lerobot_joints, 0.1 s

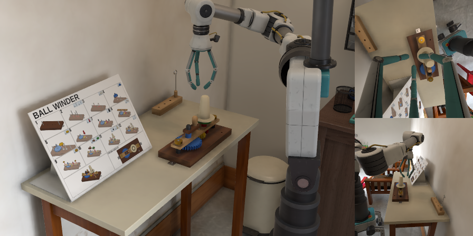R joints 92 78 -70 114 -83 106 102, 409 -344 204, 0 0 -100, -42 91 0, 33, tips 0 -22 199, 20 11 199, -20 11 199. Torso joints 301. Base. Camera 63 1324 869, 23 -88 -43, -97 -25 1
{"j1.pos": 91.6, "j2.pos": 77.6, "j3.pos": -69.7, "j4.pos": 113.6, "j5.pos": -83.4, "j6.pos": 106.3, "j7.pos": 101.9, "grip.pos": 19, "thumb_x.pos": 0.0, "thumb_y.pos": -22.4, "thumb_z.pos": 199.3, "index_x.pos": 19.7, "index_y.pos": 11.4, "index_z.pos": 198.8, "middle_x.pos": -19.8, "middle_y.pos": 11.4, "middle_z.pos": 198.9, "t1.pos": 300.6, "forward.pos": 0.0, "left.pos": 0.0, "turn_left.pos": 0.0}

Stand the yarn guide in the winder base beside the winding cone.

{"j1.pos": 90.5, "j2.pos": 78.6, "j3.pos": -69.5, "j4.pos": 101.4, "j5.pos": -87.9, "j6.pos": 106.7, "j7.pos": 89.0, "grip.pos": 12, "thumb_x.pos": 0.0, "thumb_y.pos": -17.4, "thumb_z.pos": 197.3, "index_x.pos": 11.7, "index_y.pos": 6.4, "index_z.pos": 196.8, "middle_x.pos": -11.8, "middle_y.pos": 6.4, "middle_z.pos": 196.9, "t1.pos": 300.6, "forward.pos": -0.1, "left.pos": -0.1, "turn_left.pos": 0.0}
